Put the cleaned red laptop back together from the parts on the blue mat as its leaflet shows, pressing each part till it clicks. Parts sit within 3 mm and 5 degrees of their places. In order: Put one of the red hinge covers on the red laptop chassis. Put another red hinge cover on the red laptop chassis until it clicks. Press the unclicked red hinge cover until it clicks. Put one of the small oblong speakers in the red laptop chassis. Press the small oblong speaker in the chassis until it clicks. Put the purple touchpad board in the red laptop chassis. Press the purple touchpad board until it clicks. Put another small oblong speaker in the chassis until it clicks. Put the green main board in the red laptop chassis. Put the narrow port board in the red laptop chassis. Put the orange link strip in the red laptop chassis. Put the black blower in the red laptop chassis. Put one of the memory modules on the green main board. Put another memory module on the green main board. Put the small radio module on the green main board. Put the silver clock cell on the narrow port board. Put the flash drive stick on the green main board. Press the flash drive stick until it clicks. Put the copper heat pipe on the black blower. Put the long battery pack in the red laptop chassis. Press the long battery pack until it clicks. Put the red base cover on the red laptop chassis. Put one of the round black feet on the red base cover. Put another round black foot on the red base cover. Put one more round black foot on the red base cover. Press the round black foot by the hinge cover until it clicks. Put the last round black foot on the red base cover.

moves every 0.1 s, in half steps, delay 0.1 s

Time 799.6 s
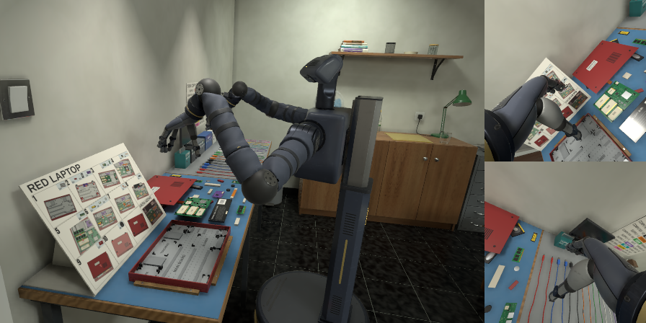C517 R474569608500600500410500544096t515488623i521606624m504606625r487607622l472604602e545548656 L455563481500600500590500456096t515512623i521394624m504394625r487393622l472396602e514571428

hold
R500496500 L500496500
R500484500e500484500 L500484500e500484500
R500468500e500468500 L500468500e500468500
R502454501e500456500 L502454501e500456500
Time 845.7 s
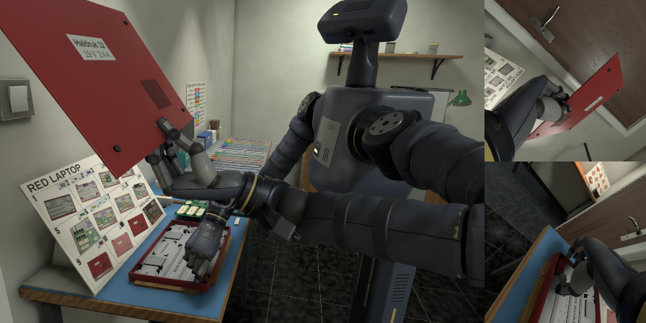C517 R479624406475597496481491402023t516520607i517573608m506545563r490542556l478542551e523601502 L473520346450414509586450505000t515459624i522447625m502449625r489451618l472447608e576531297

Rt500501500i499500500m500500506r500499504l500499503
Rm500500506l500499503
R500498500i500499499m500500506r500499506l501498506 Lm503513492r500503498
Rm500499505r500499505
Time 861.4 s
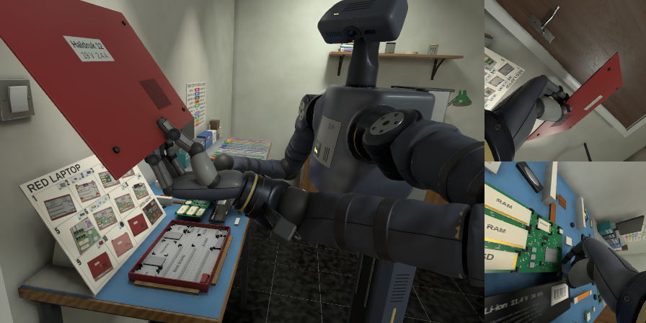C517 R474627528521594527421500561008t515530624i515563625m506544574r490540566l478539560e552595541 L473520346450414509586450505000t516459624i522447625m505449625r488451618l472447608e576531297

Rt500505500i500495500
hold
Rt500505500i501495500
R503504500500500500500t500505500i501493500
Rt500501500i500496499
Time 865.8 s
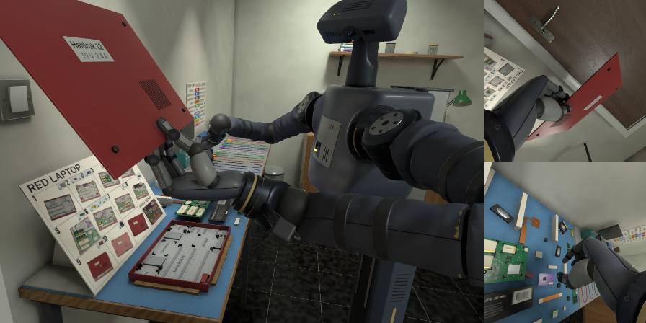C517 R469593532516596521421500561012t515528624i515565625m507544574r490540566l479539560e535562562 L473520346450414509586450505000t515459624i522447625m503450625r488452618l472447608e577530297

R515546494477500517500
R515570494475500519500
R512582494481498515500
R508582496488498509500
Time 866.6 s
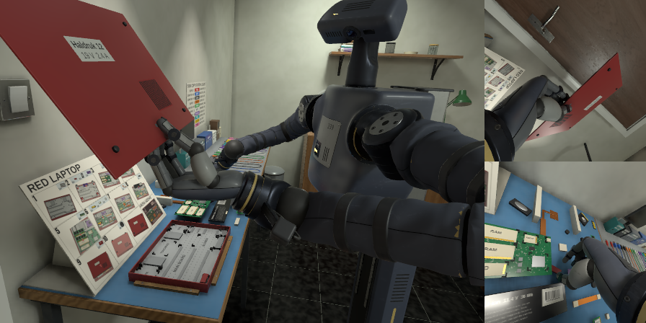C517 R473621529500600500420500560013t515527624i515566625m507544574r490540566l479539560e553562567 L473520346450414509586450505000t515459624i522447625m503450625r488452618l472447608e577530297

R502514501
hold
hold
hold
hold
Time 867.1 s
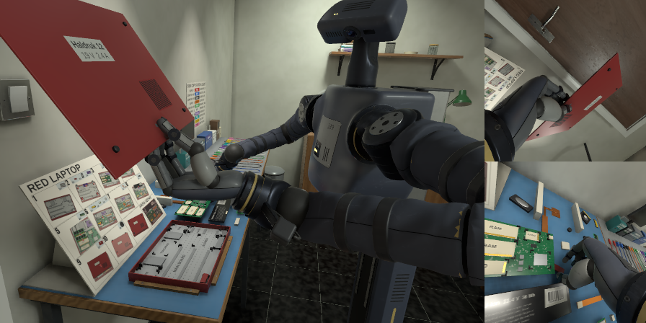C517 R473623529500600500420500560013t515527624i515566625m507544574r490540566l479539560e554563567 L473520346450414509586450505000t515459624i522447625m503450625r488452618l472447608e577530297

R500510500
R498520499502500501500
R498522499
R500516500
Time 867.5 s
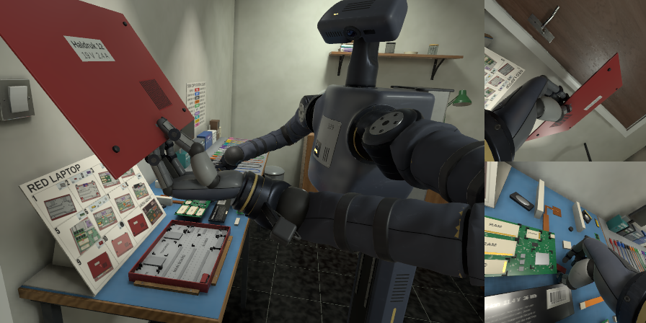C517 R472625529500600501420499560013t515527624i515566625m507544574r490540566l479539560e554564566 L473520346450414509586450505000t515459624i522447625m503450625r488452618l472447608e577530297

R502508501
hold
hold
R500502500t500505500i500496500
hold
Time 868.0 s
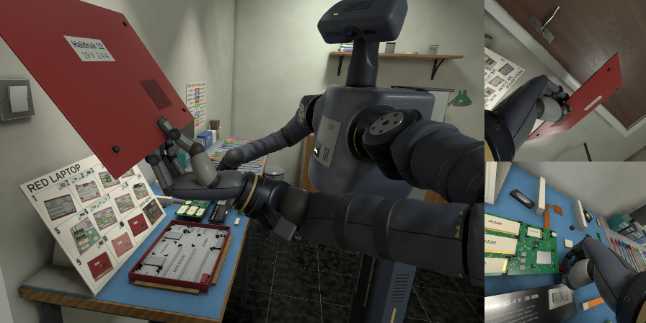C517 R473627529500600501420499560012t515527624i515566625m507544574r490540566l479539560e554566565 L473520346450414509586450505000t515459624i522447625m503450625r488452618l472447608e577530297

Ri500496500
Rt500505500i500495500
Rt500505500
Rt500505500i500495500
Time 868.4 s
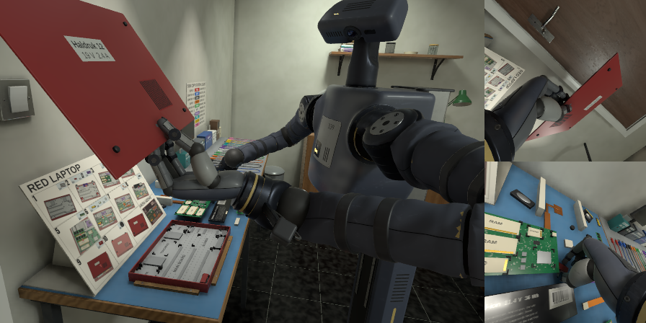C517 R473627529500600500420499560006t515531625i515560625m507544574r490540566l479539560e554566565 L473520346450414509586450505000t515459624i522447625m503450625r488452618l472447608e577530297

Rt500507499i500495500
Rt500504499i500498499
Rt501508498i501494498m500499499r500500499l500500499
Rt502512496i502490496m500500497r500500497l500500497
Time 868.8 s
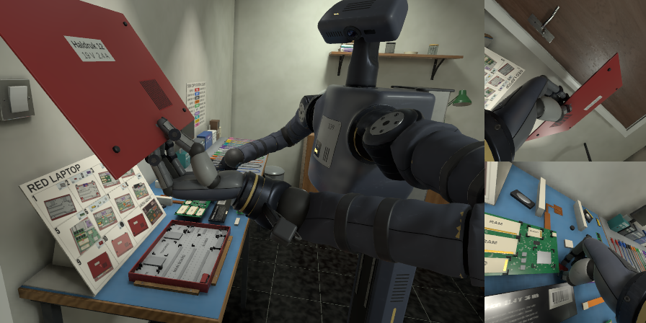C517 R473627529500600500420499560003t515532625i516558626m507544574r490540566l479539560e554566565 L473520346450414509586450505000t515459624i522447625m503450625r488452618l472447608e577530297

Rt502514496i502489496l501500497
Ri502489496m500500497r500500497
Rm500500497r500500497l501501498
Rm500500497l500500498
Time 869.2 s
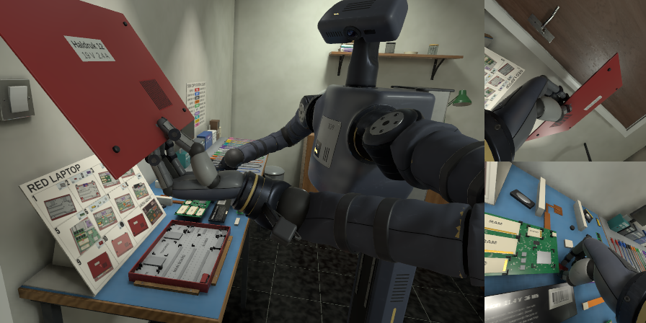C517 R473627529500600501420499560002t515534625i516557625m507544570r490540562l479540556e554566565 L473520346450414509586450505000t515459624i522447625m503450625r488452618l472447608e577530297

Rm500500497r500500497l500500498
R500496500m500500497l500500498
R500484500m500500497r500501497l500501498
R497466500 Lt500461475i498522488r500501500
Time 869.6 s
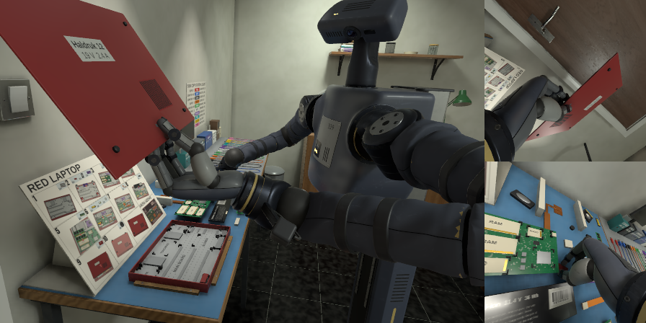C517 R473625529500600501420499560002t515534625i516557625m507544566r490540559l479540553e554565566 L473520346450414509586450505000t515459624i522447625m503450625r488452618l472447608e577530297

R496450502m500500497r500501498l500501498
R486438505
R470426510e476472509
R449428517500502500500m500501499r500501499l500501499
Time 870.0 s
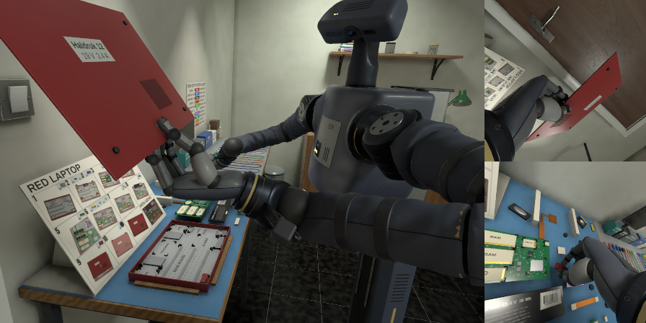C517 R470614529499600501420499560002t515534625i516557625m507544564r490541557l478541552e552561567 L473520346450414509586450505000t515459624i520447624m503449625r488451618l472447608e577530297

R430444522500504500500
R418472525498504499500
R412502526
R421532525500504500500
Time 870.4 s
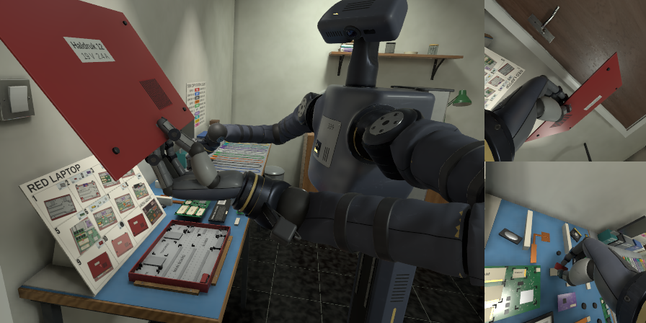C517 R452605534501600500422501562002t515534625i516557625m507545563r490542556l478542551e540566562 L473520346450414509586450505000t515459624i520447624m503449625r488451618l472447608e577530297

R437558520
R459568511
R478564506
R492550504
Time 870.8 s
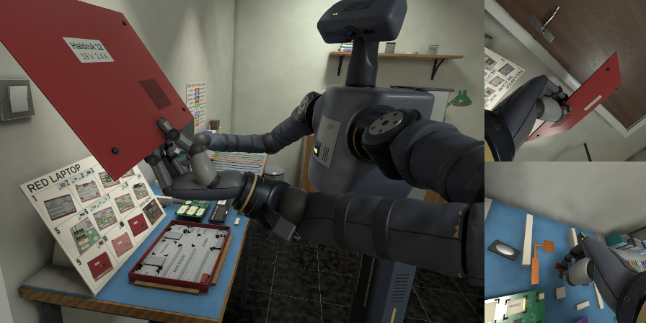C517 R441618537501600500423501563002t515534625i516558625m507545563r490542556l478542551e534574555 L473520346450414509586450505000t515459624i520447624m503449625r488451618l472447608e577530297

R499536502
R500522500
hold
hold
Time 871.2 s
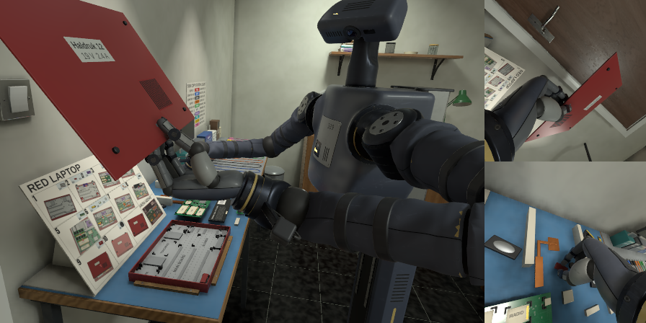C517 R441623537500600500423500563002t515534625i516558625m507545563r490542556l478542551e535576554 L473520346450414509586450505000t515459624i520447624m503449625r488451618l472447608e577530297

hold
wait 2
R500508500499504502500
R497516500
R497518500499502502500
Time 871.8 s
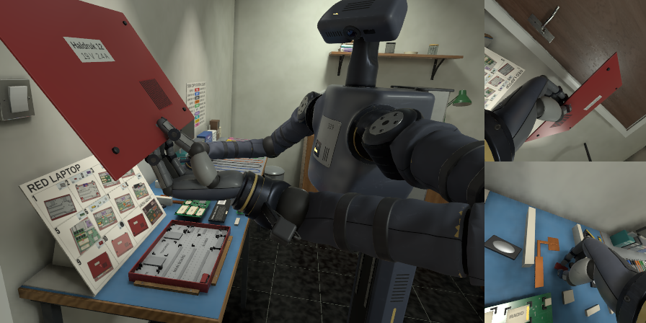C517 R441625537500600500424500565002t515534625i516558625m507545563r490542556l478542551e535576554 L473520346450414509586450505000t515459624i520447624m503449625r488451618l472447608e577530297

R500514500
hold
R500502500
hold
